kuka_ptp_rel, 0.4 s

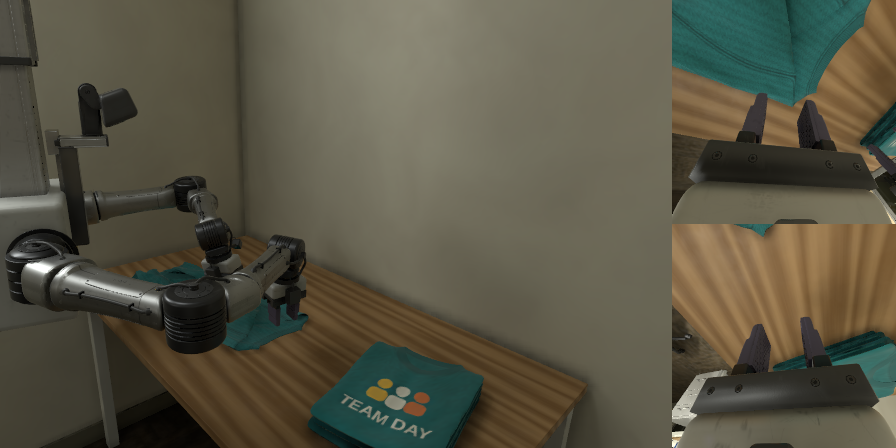R joints 88 54 -88 101 93 -88 -55, 527 -287 142, -2 9 -100, 98 20 0, 40. L joints 94 5 -96 102 80 -84 -45, 445 -93 140, 23 -2 -97, 59 -80 15, 40. Torso joints 211. Base. Camera 174 -1237 690, 44 85 -29, 89 -45 3

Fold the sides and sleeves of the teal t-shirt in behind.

R: PTP_REL {A1 -0.18, A2 0.78, A3 -0.11, A4 1.22, A5 0.01, A6 0.03, A7 0.44}
L: PTP_REL {A1 -0.22, A2 -0.24, A3 0.00, A4 0.69, A5 0.09, A6 -0.05, A7 0.92}
SET_base({forward 73.1, left 22.5, turn_left 0.01})
